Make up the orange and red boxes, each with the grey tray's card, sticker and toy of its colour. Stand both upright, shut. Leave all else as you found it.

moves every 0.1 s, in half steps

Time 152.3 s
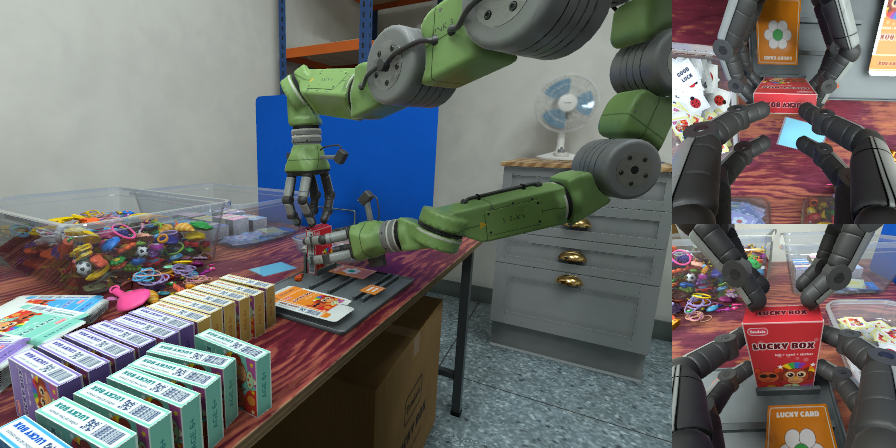C512 R496554450419526552554500584059t518463646i518538646m482538646r482463646e619511421 L489540454505600497447500415025t518520647i518479646m482480646r482520647e528477391

hold
L502494498t500503500i500497500m500497500r500503500
L502490496t500509500i500491500m500491500r500509500
L502490496t500514500i500486500m500486500r500514500
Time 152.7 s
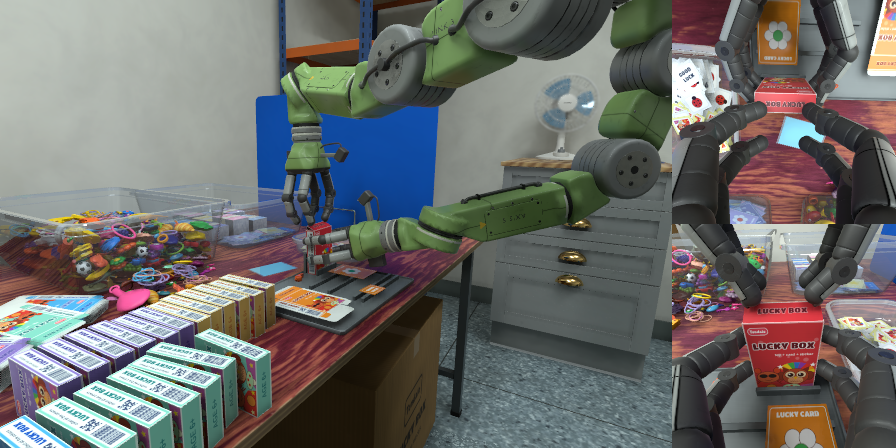C512 R496554450419526552554500584059t518463646i518538646m482538646r482463646e619511421 L490539454505600497447500415035t518526647i518474646m482475646r482525647e528477391

L502490496t500517500i500483500m500483500r500518500
L502490498i500487500m500487500
L502492500
Lm500496500
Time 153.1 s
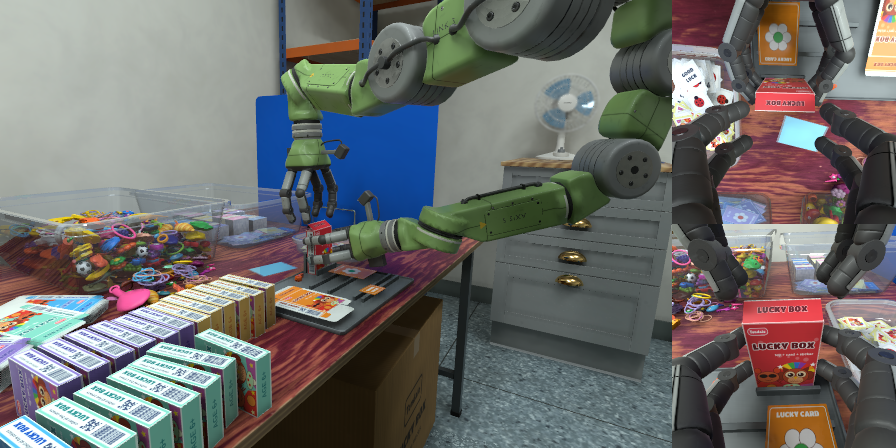C512 R496554450419526552554500584059t518463646i518538646m482538646r482463646e619511421 L490538454505600497447500415064t518540647i518460646m482460647r482540647e528477390

Lt500501500
hold
hold
L500500498
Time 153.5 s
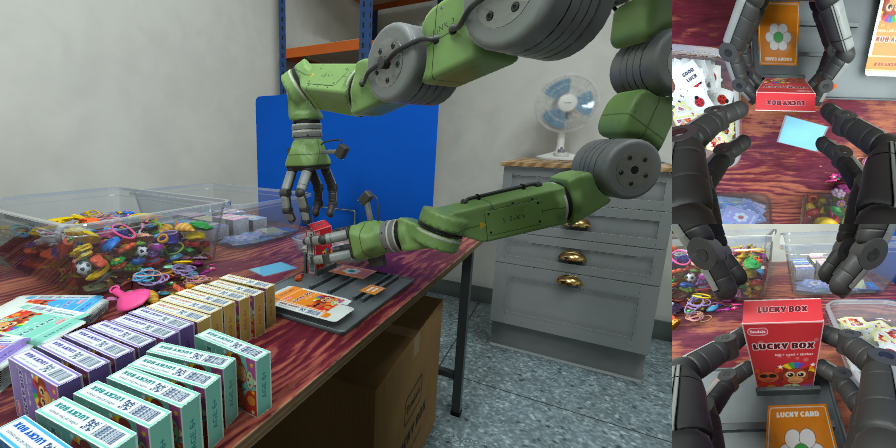C512 R496554450419526552554500584059t518463646i518538646m482538646r482463646e619511421 L490538454505600497447500415065t518541647i518459646m482459647r482541647e528477391

hold
L500502498
L500506498
L500510498
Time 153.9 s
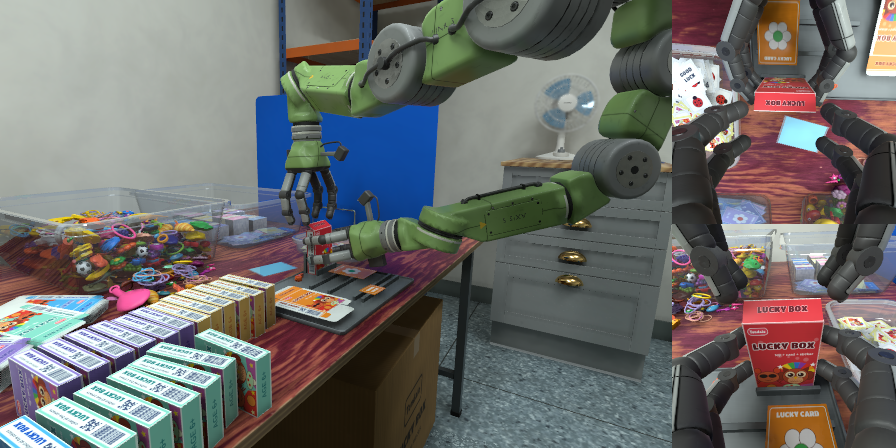C512 R496554450419526552554500584059t518463646i518538646m482538646r482463646e619511421 L489539454505600497447500415065t518541647i518459646m482459647r482541647e528477391

L500510500
L500510500
L500510498
hold
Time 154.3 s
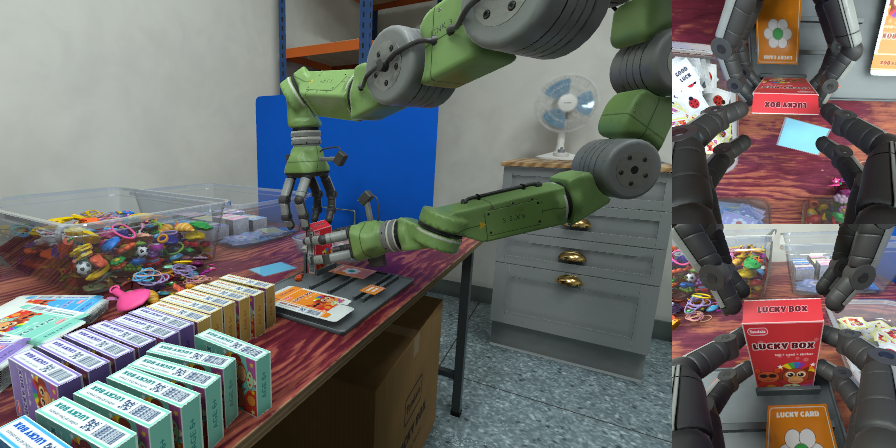C512 R496554450419526552554500584059t518463646i518538646m482538646r482463646e619511421 L489541454505600497447500415065t518541647i518459646m482459647r482541647e528477391

hold
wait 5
Lt500495500i500505500m500505500r500495500
L500500498t500497500i500504500m500504500r500496500
Lt500498500i500502500m500502500r500498500
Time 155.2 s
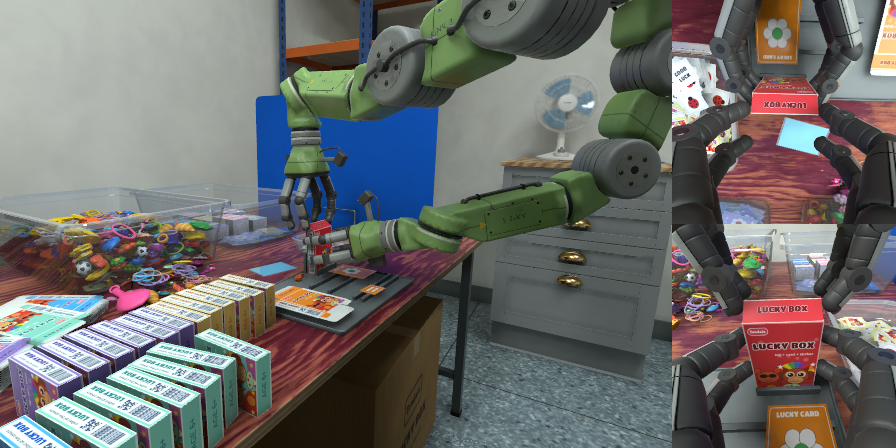C512 R496554450419526552554500584059t518463646i518538646m482538646r482463646e619511421 L489541454505600497447500415060t518538647i518462646m482462647r482538647e528478391

Lt500498500i500502500m500502500r500498500
Lt500497500i500504500m500503500r500496500
Lm500504500
Lt500497499i500505499r500496499
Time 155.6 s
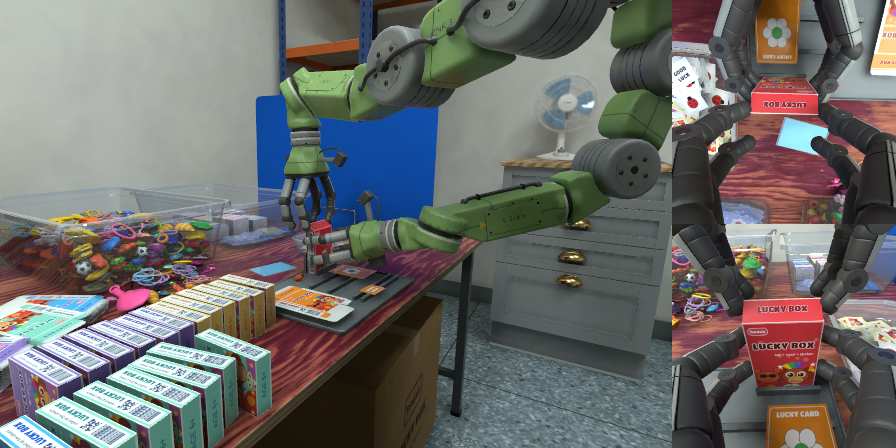C512 R496554450419526552554500584059t518463646i518538646m482538646r482463646e619511421 L489541454505600497447500415058t518537647i518463647m482465647r482535647e528477391

Lt500496499m500503499r500497499
Li500504500
Lt500497500i500503500m500501500r500501500
L502496498t500498500m500499500
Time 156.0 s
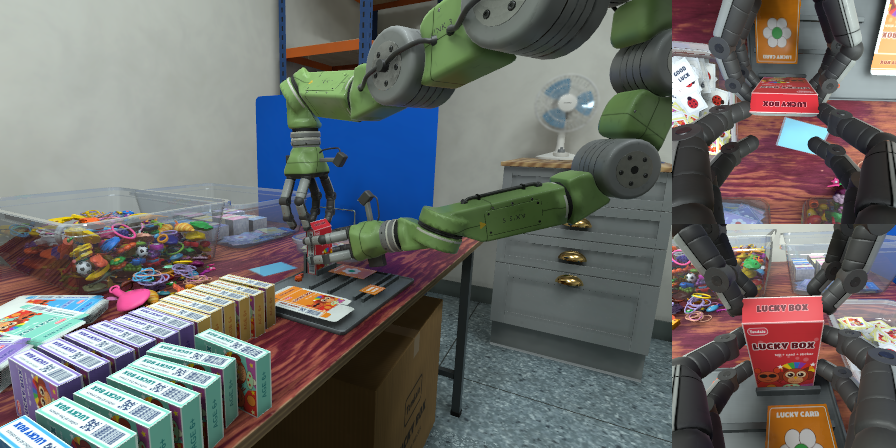C512 R496554450419526552554500584059t518463646i518538646m482538646r482463646e619511421 L489541454505600497447500415056t518536646i518464647m482467646r482532646e528478391

L506494496i500502500
L508494494
L508494494
L508492494t500499500m500499500
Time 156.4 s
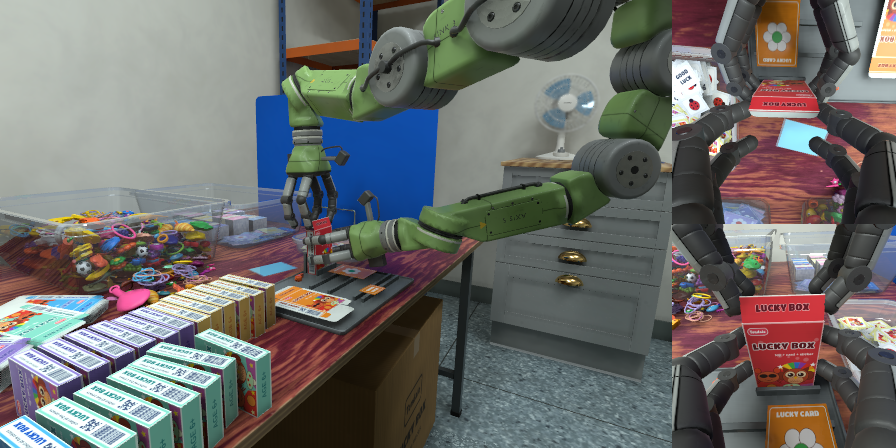C512 R496554450419526552554500584059t518463646i518538646m482538646r482463646e619511421 L490541453505600497447500415055t518535647i518464647m482466646r482534646e529478390

L508494494
L508494494r500501500
L508496494
L510496492
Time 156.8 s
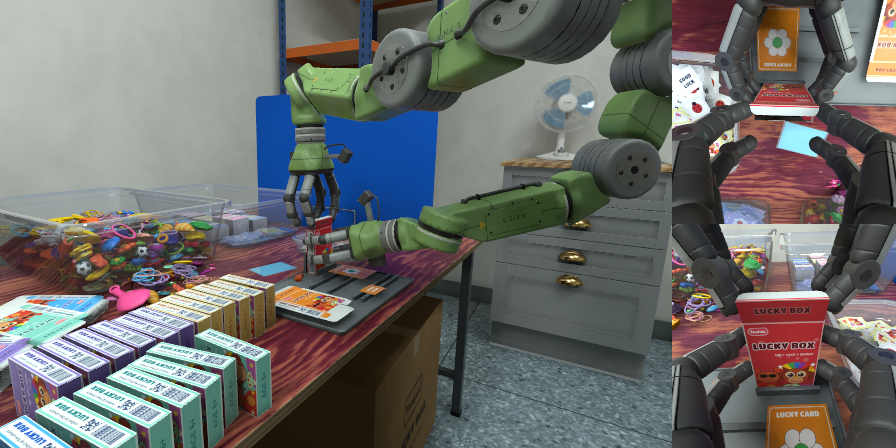C512 R496554450419526552554500584059t518463646i518538646m482538646r482463646e619511421 L492540452505600497447500415055t518536647i518465647m482466646r482534646e530479389

L510498492i500501500
L508500494
L508502494
hold
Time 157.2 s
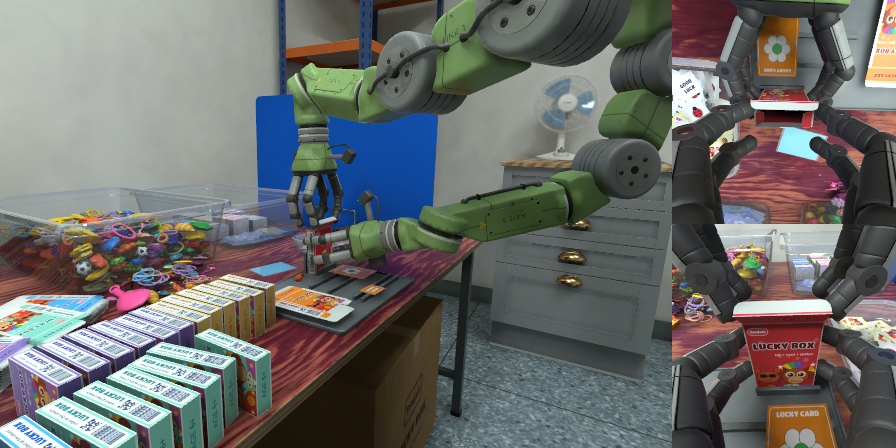C512 R496554450419526552554500584059t518463646i518538646m482538646r482463646e619511421 L493540451505600497447500415054t518535647i518465647m482466646r482534646e531480388

hold
hold
hold
hold
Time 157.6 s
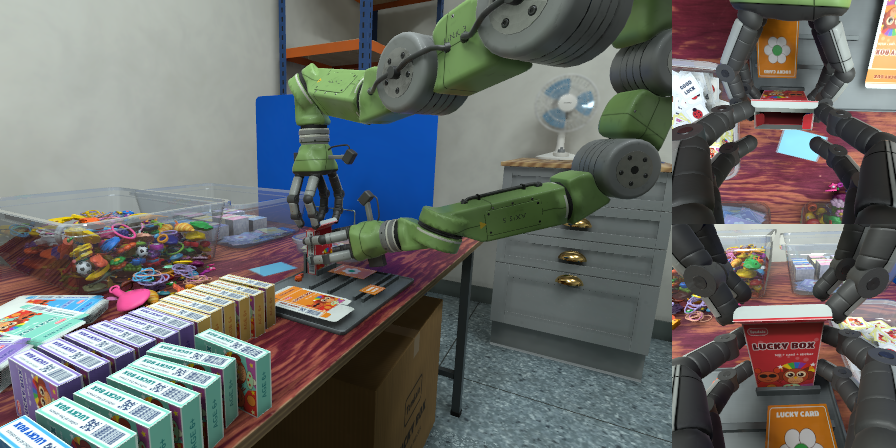C512 R496554450419526552554500584059t518463646i518538646m482538646r482463646e619511421 L493540451505600497447500415054t518535647i518465647m482466646r482534646e531480388

hold
hold
Lt500501500
Lt500502500i500498500m500497501r500503501
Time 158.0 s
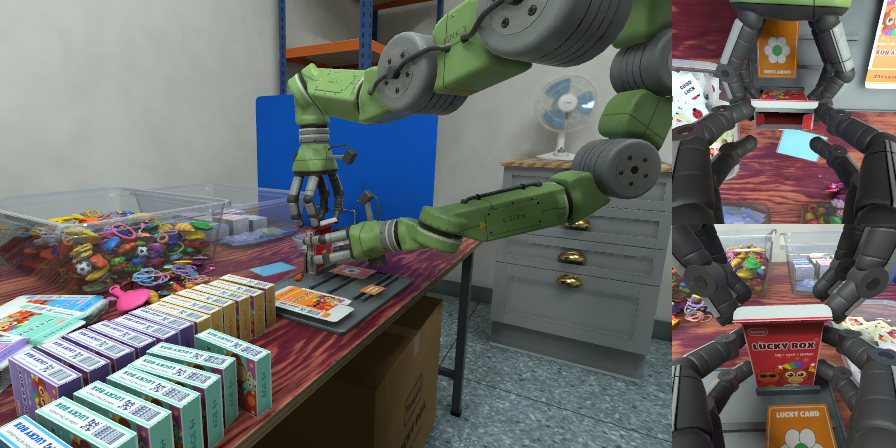C512 R496554450419526552554500584059t518463646i518538646m482538646r482463646e619511421 L493540451505600497447500415054t518535647i518465647m482466646r482534646e531480388

Lt500505500i500495500m500495501r500505501
Lt500505500i500494500m500494500r500506500
Lt500504500
Lm500497500
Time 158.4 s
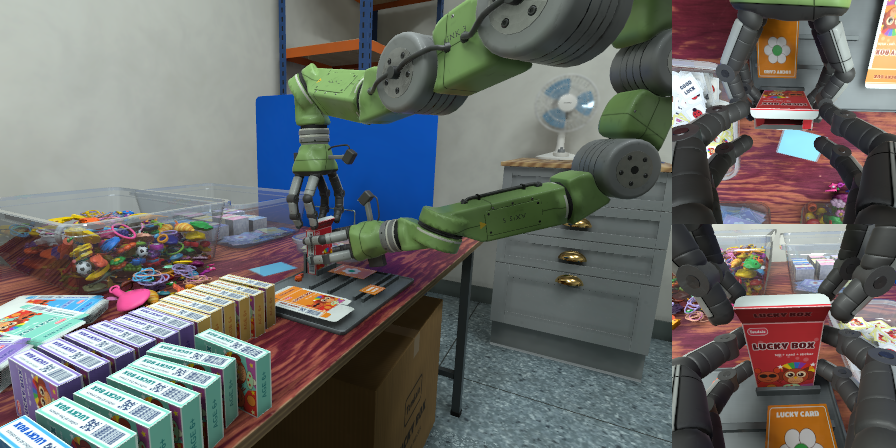C512 R496554450419526552554500584059t518463646i518538646m482538646r482463646e619511421 L493540451505600497447500415064t518540647i518460647m482460647r482540647e531480388

hold
hold
L502498498
L506496496
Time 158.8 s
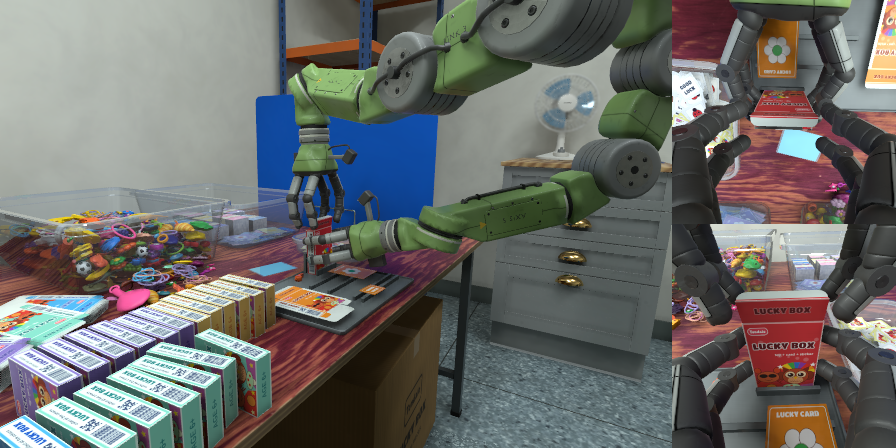C512 R496554450419526552554500584059t518463646i518538646m482538646r482463646e619511421 L493540451505600497447500415065t518541647i518459647m482459647r482541646e531480387

L512494492
L516492488
L514492488
hold
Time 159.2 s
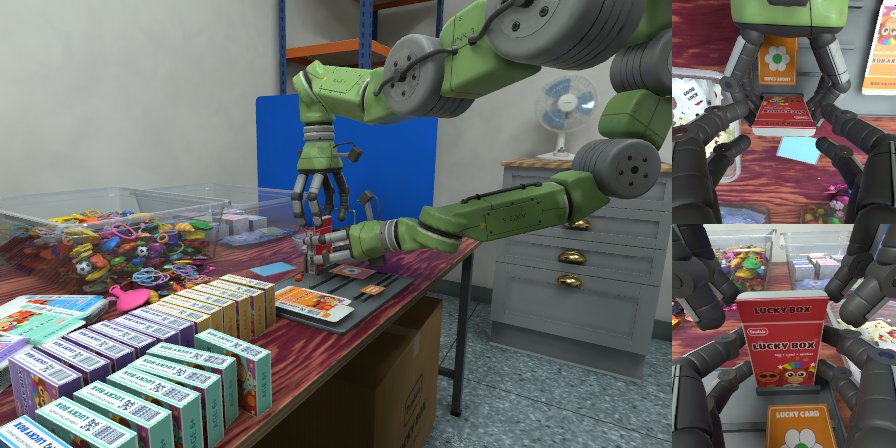C512 R496554450419526552554500584059t518463646i518538646m482538646r482463646e619511421 L496539449505600497447500415065t518541647i518459647m482459647r482541646e533481385

hold
L502500498
hold
hold
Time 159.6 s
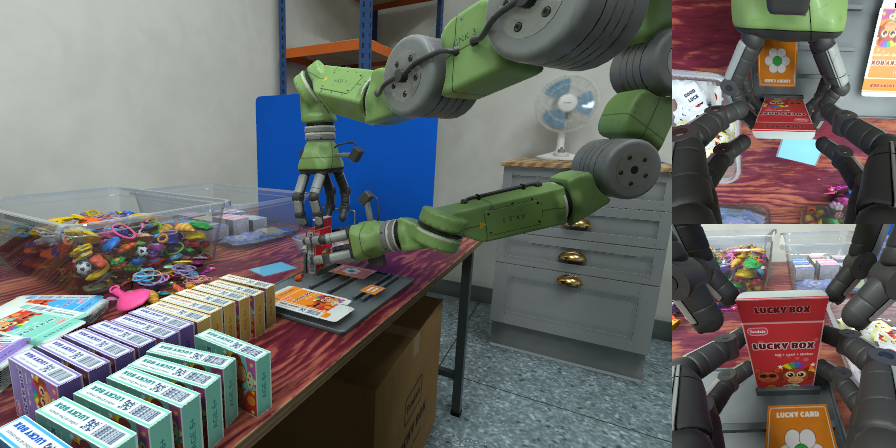C512 R496554450419526552554500584059t518463646i518538646m482538646r482463646e619511421 L496539449505600497447500415065t518541647i518459647m482459647r482541646e533481385

L502498500504500498500t500495500i500504500m500504500r500495500
L502498502508500494500i500505500m500505500
L506496510514500490500m500505500
Re498498500 L512494516520498487500t500496499i500507499m500507499r500493499e496516488
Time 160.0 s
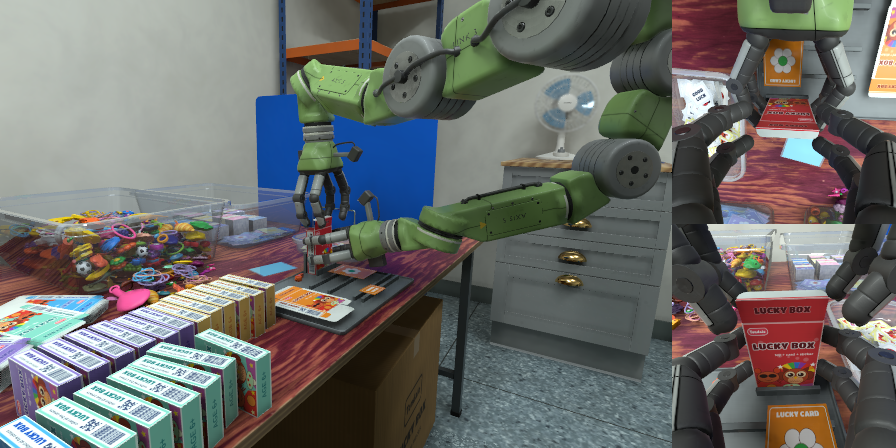C512 R496554450419526552554500584059t518463646i518538646m482538646r482463646e619511421 L497539451509600503447507415057t518536647i518463647m482463647r482537646e533482384

L517494520524498487500t500488498i500518497m500518497r500482497
L521498521524498487500t500500501i500500501m500501500r500500501
L522504519522498487500t500503501i500495501m500496501r500505501
L518510514520498487500
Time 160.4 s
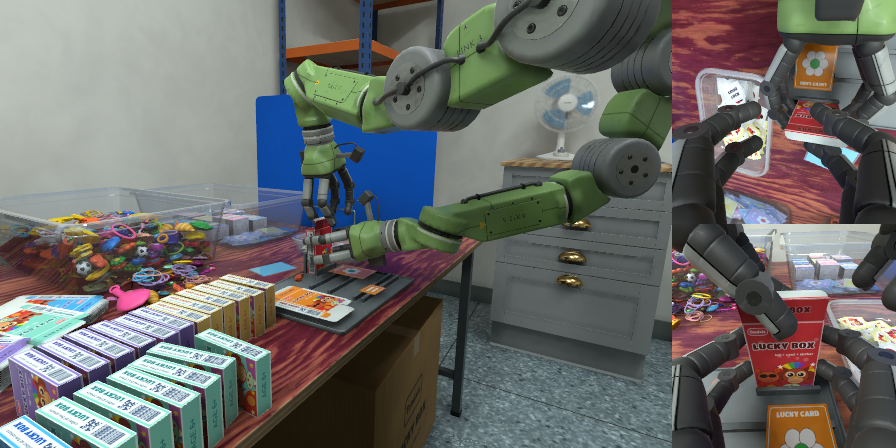C512 R496554450419526552554500584059t518463646i518538646m482538646r482463646e619511421 L501538456519596519450526417048t518533647i518469647m482469646r482531646e533486380

L512516510516500488500
L508522504510500492500
L506520502
L506516502502500500500
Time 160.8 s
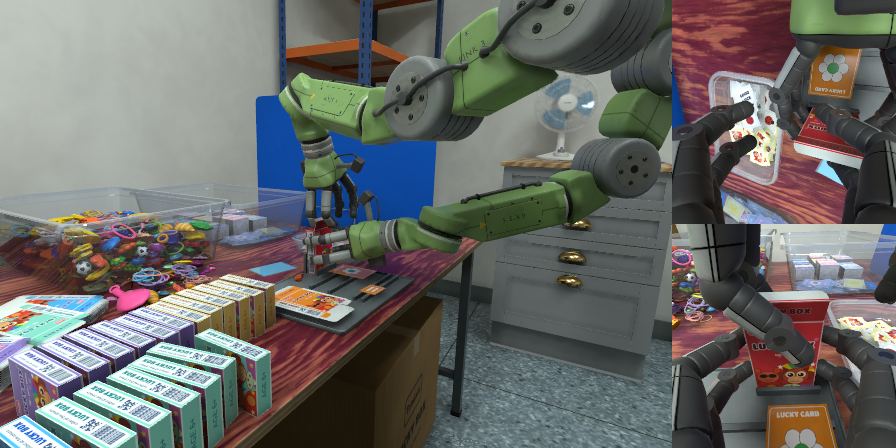C512 R496554450419526552554500584059t518463646i518538646m482538646r482463646e619511421 L503542458524593527452535420055t518535647i518464647m482465647r482535647e533489378

L506512504
L506508506
L506504506
L506500504
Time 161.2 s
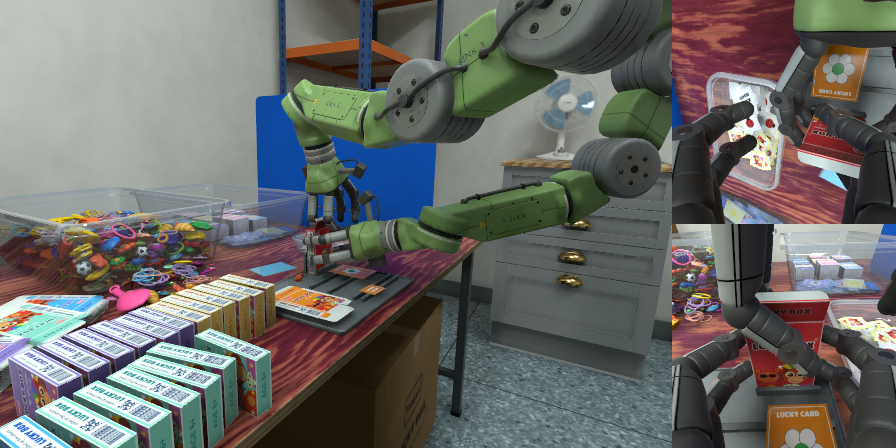C512 R496554450419526552554500584059t518463646i518538646m482538646r482463646e619511421 L504545459524593527452536420055t518535647i518464647m482465647r482535647e533489379

L502496500
L500492498
L498492496
L498492496
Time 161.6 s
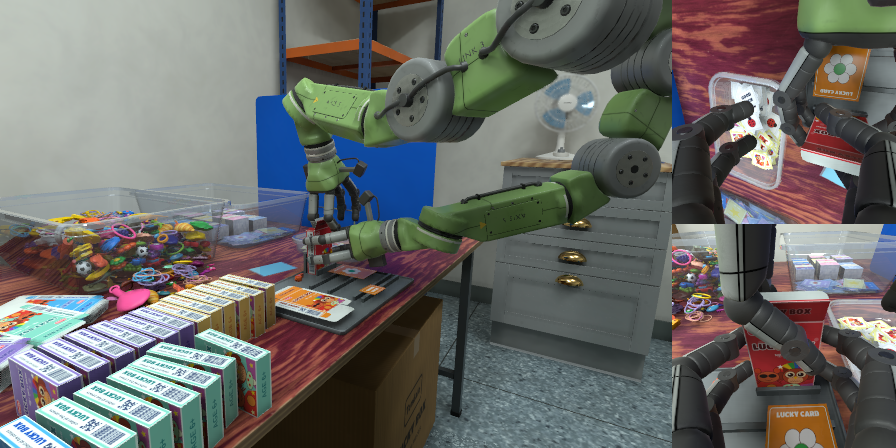C512 R496554450419526552554500584059t518463646i518538646m482538646r482463646e619511421 L504544459524593527452536420055t518535647i518464647m482465647r482536647e533489379

L498490496
L500490496
L500490496
L500490498
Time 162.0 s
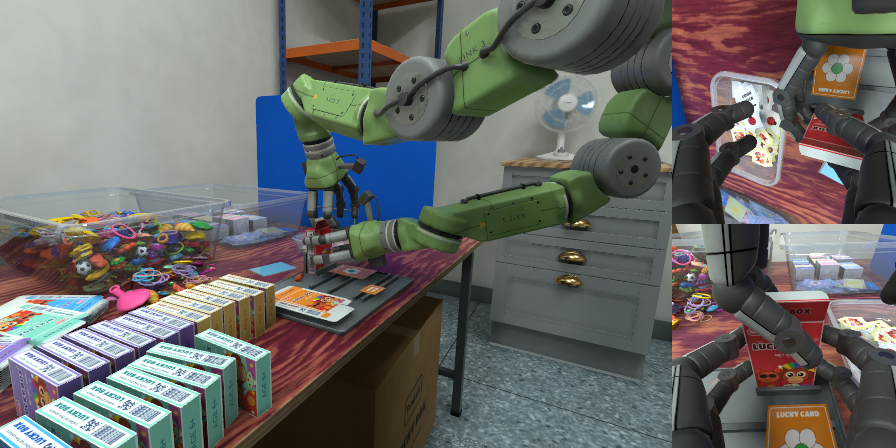C512 R496554450419526552554500584059t518463646i518538646m482538646r482463646e619511421 L504542459524593527452536420055t518535647i518464647m482465647r482536647e533489379

L500490500
L502490500
hold
hold
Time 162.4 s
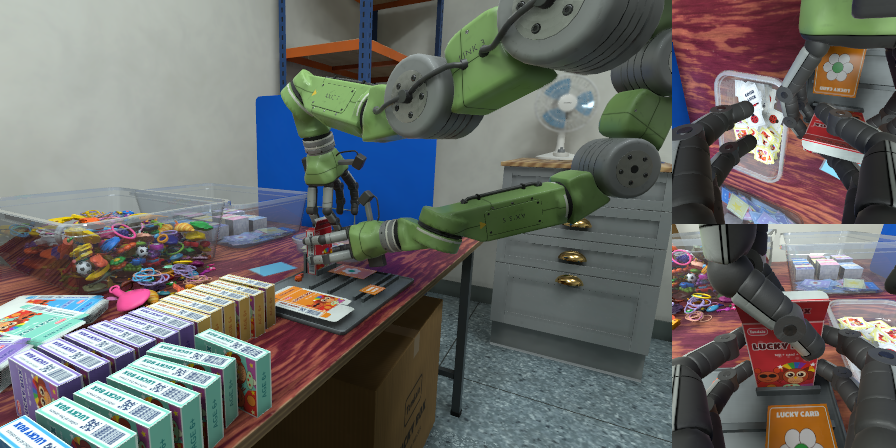C512 R496554450419526552554500584059t518463646i518538646m482538646r482463646e619511421 L504540459524593527452536420055t518535647i518464647m482465647r482536647e533488379

L498496494498500502500
L494492490492500506500
L490486488484500510500
L488482488476502515500
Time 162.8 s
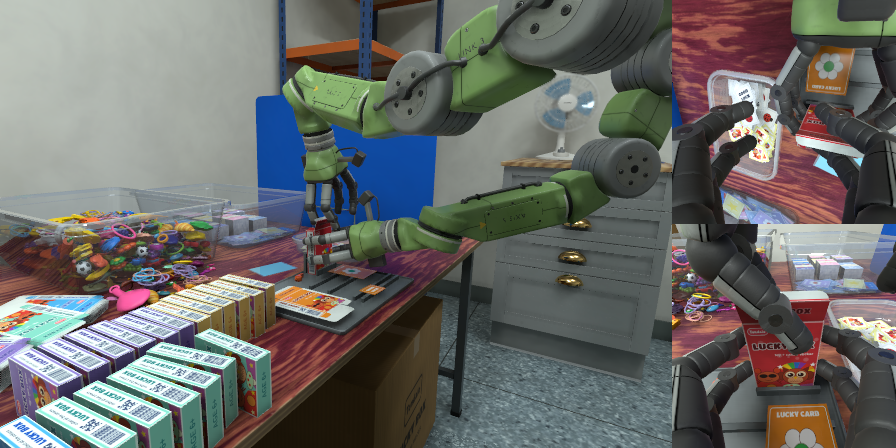C512 R496554450419526552554500584059t518463646i518538646m482538646r482463646e619511421 L502539457520595522451529418055t518535647i518464647m482465647r482536647e533486380

L482482484472502517500
L480480482472502517500
L481484478476502515500
L485490476480502513500
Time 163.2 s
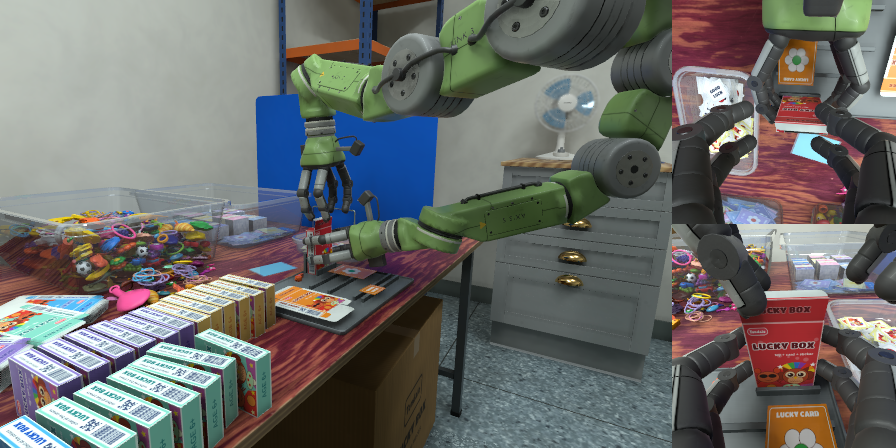C512 R496554450419526552554500584059t518463646i518538646m482538646r482463646e619511421 L498536453509600502447506415055t518535647i518464647m482465647r482536647e532481386

L490496484
L496496494496500504500
hold
L502498498
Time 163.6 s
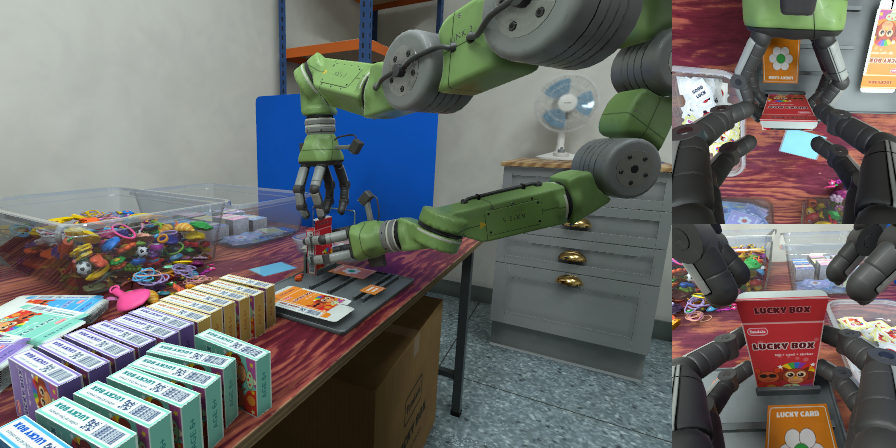C512 R496554450419526552554500584059t518463646i518538646m482538646r482463646e619511421 L496535451505600497447500415055t518535647i518464647m482465647r482536647e533480387

Lt500497500i500503500m500503500r500497500
L502496494t500491500i500509500m500509500r500492500
L504494492t500488500i500512500m500512500r500488500
L504494490t500488500i500512500m500512500r500488500
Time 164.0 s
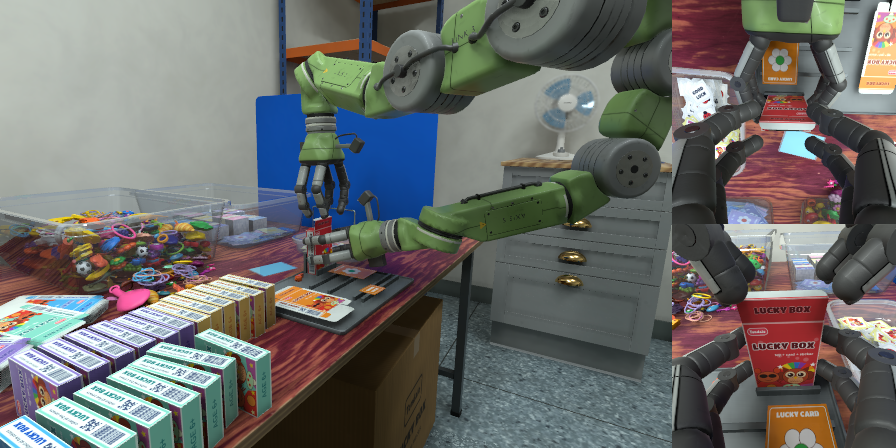C512 R496554450419526552554500584059t518463646i518538646m482538646r482463646e619511421 L497535450505600497447500415037t518526647i518473647m482474647r482527647e533480386

L504496490t500495499i500507499m500507499r500493499
L504496492t500484495i500523492m500523492r500478493
L504498494t500499500i500502500m500502500r500497500
L504498494t500490497i500513496m500513496r500487496
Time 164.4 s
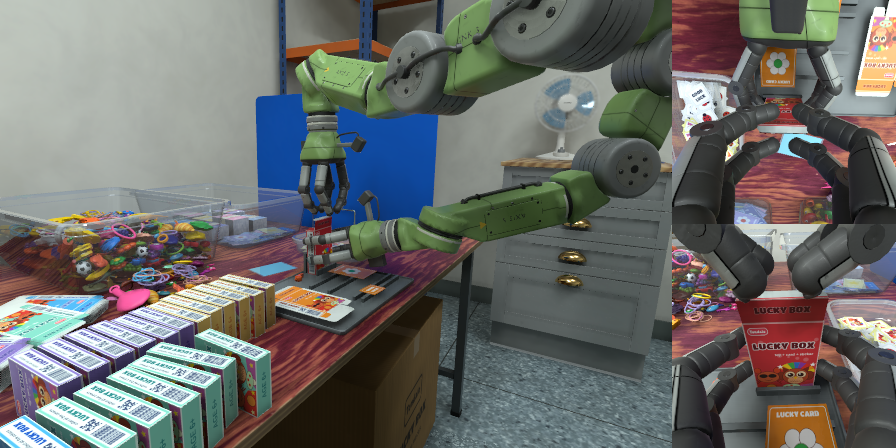C512 R496554450419526552554500584059t518463646i518538646m482538646r482463646e619511421 L497534449505600497447500415013t518516645i518486644m482487644r482514644e534480385

Lt500506502i500491503m500491503r500508503
Lm500493502
L502500498
L502502498
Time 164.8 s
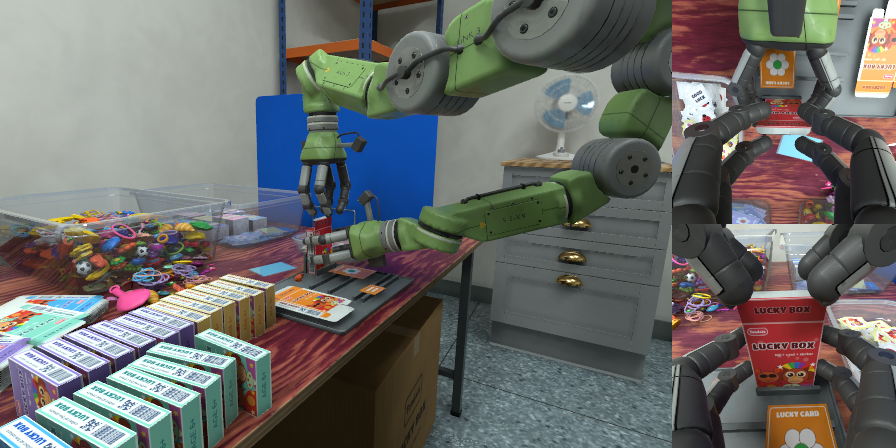C512 R496554450419526552554500584059t518463646i518538646m482538646r482463646e619511421 L498534448505600497447500415024t518520646i518480646m482481646r482520646e534480385

L502502498i500499501
L502502498
hold
L502500498
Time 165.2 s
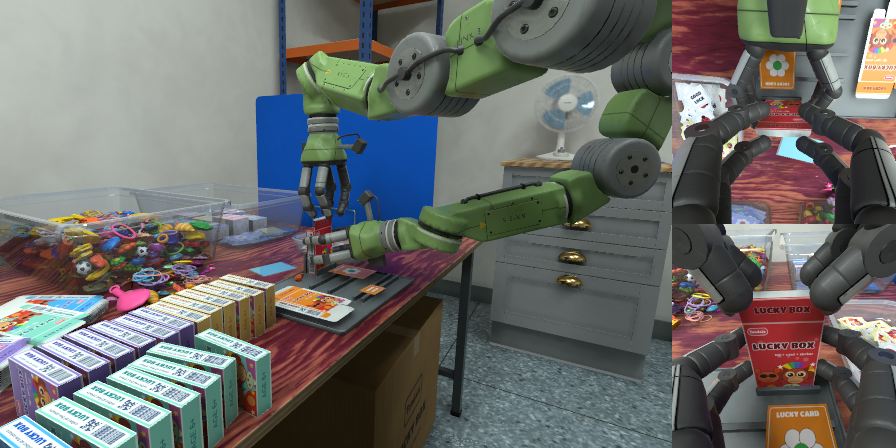C512 R496554450419526552554500584059t518463646i518538646m482538646r482463646e619511421 L498535448505600497447500415025t518520646i518479647m482480646r482520646e534481384

L502500498
hold
hold
hold
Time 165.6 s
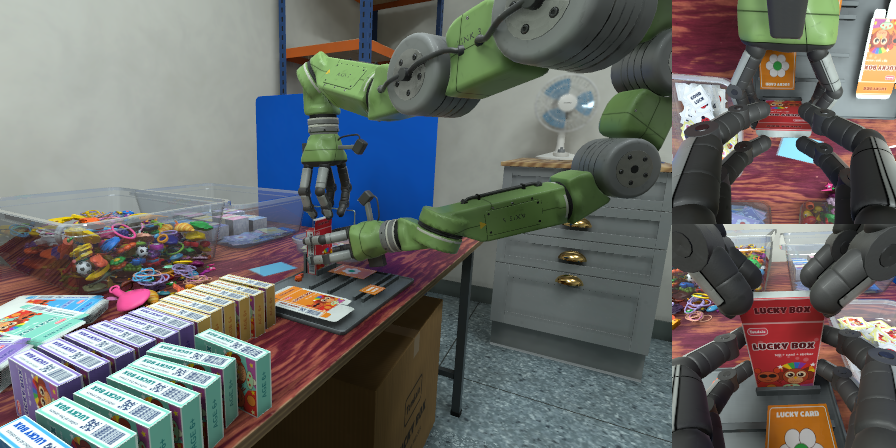C512 R496554450419526552554500584059t518463646i518538646m482538646r482463646e619511421 L498535448505600497447500415025t518520646i518480647m482480646r482520646e534481384

L500500498
L500502498
hold
hold
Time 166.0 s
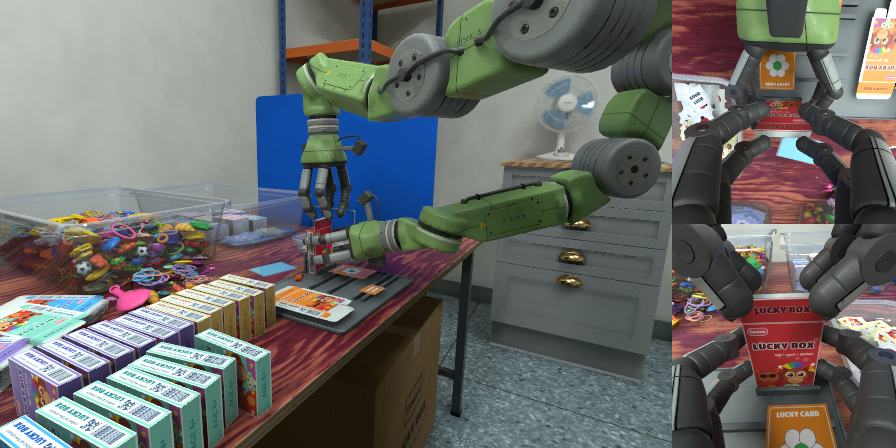C512 R496554450419526552554500584059t518463646i518538646m482538646r482463646e619511421 L498536448505600497447500415025t518520646i518480647m482480646r482520646e534481384

hold
hold
L502500498
hold
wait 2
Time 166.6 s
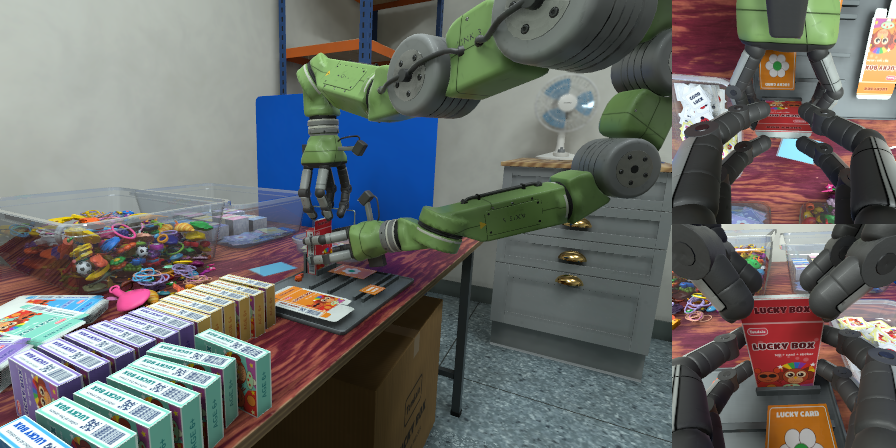C512 R496554450419526552554500584059t518463646i518538646m482538646r482463646e619511421 L498536448505600497447500415025t518520646i518480647m482480646r482520646e534481384

hold
hold
L500496500
L498494502
L494496504
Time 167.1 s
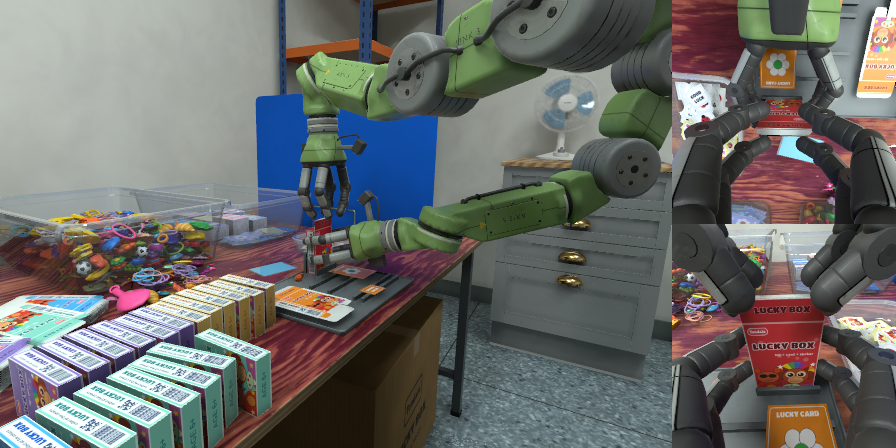C512 R496554450419526552554500584059t518463646i518538646m482538646r482463646e619511421 L497535449505600497447500415025t518520646i518480647m482480646r482520646e534481385

L490500504
L490506502506494496500
L490508502514486492500
L494510498518482490500
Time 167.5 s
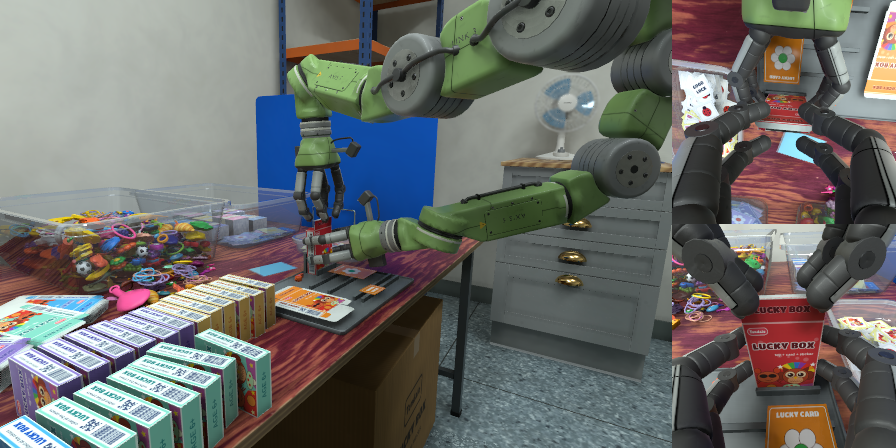C512 R496554450419526552554500584059t518463646i518538646m482538646r482463646e619511421 L495537450509600503453507412025t518520646i518480647m482480646r482520646e532481384

L496510498518482490500
L500508498512490494500
hold
hold
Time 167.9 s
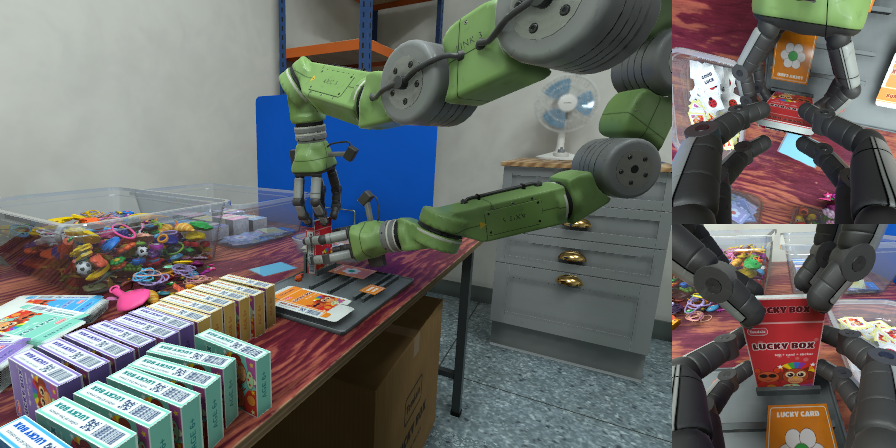C512 R496554450419526552554500584059t518463646i518538646m482538646r482463646e619511421 L495538450512599511459515410025t518520646i518480647m482480646r482520646e532484380

hold
hold
L502502498
L502506498502500500500
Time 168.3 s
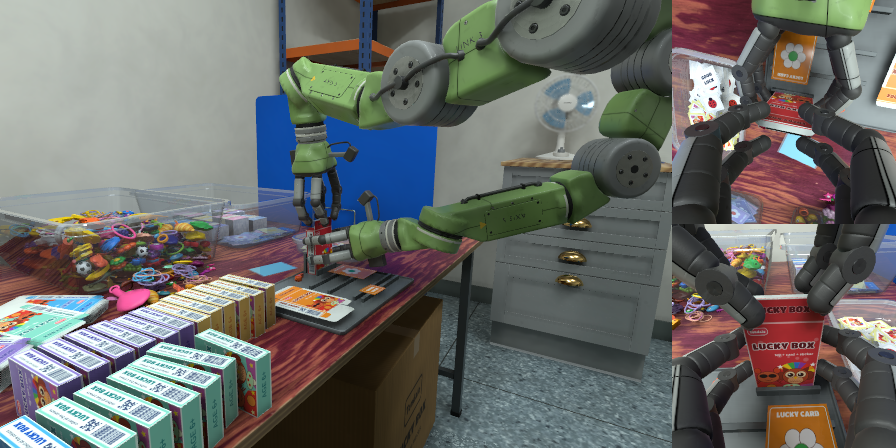C512 R496554450419526552554500584059t518463646i518538646m482538646r482463646e619511421 L495539450512599511459515410025t518520646i518480647m482480646r482520646e532484380

L504508498504498498500
L506506496504498498500
L506504494504500498500
L506504496
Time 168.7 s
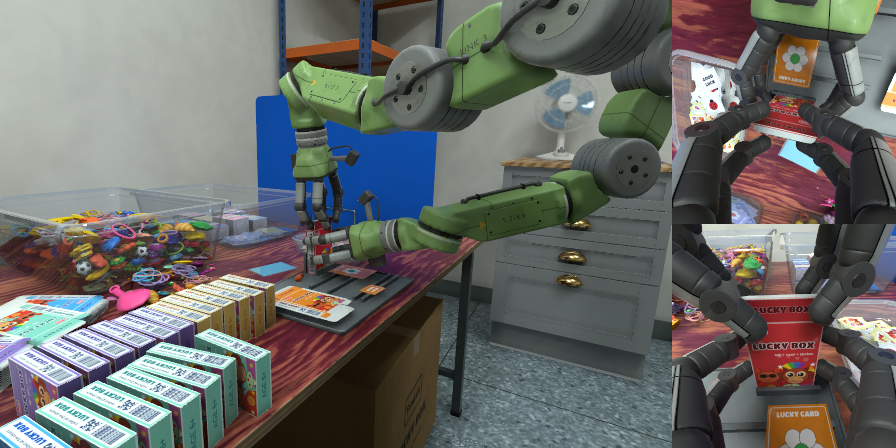C512 R496554450419526552554500584059t518463646i518538646m482538646r482463646e619511421 L496540449513598514459518410025t518520646i518480647m482480646r482520646e533486379

L504506496
L504506498
L504506498
L502500500
